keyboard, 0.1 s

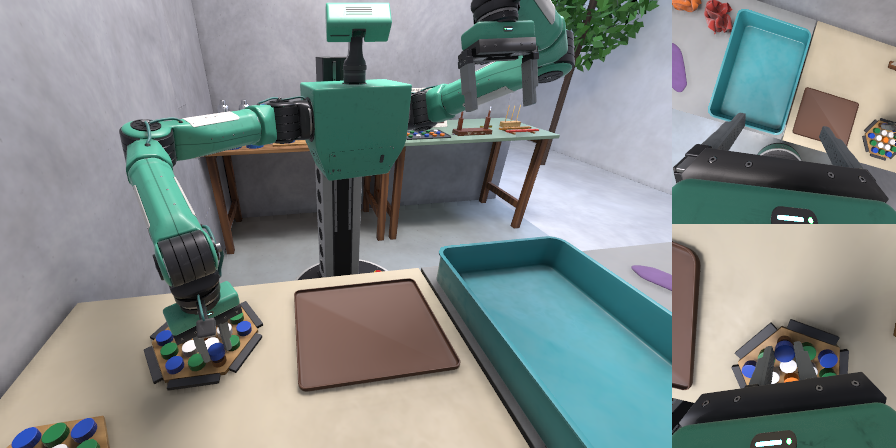R -227 482 383, 0 100 1, -78 1 -63, 30. L 288 83 576, 13 92 -36, -96 3 -27, 110. Base. Camera 1313, 0 50 87, 100 1 0

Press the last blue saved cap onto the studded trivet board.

R> a1 x29
